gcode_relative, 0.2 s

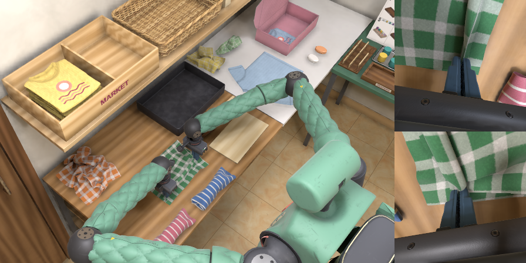R 687 -146 821, -11 -1 -99, 99 9 -11, 3. L 646 96 825, -11 -1 -99, -99 -8 11, 2. Base. Camera -25 700 2474, 39 -46 -80, -73 -68 4

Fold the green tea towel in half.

T1 G91 G1 X0.6 Y-0.6 Z-0.3 A0.1 B-0.1 C0.0 S2.1
T2 G91 G1 X0.5 Y0.2 Z-0.5 A0.0 B0.0 C0.0 S0.4
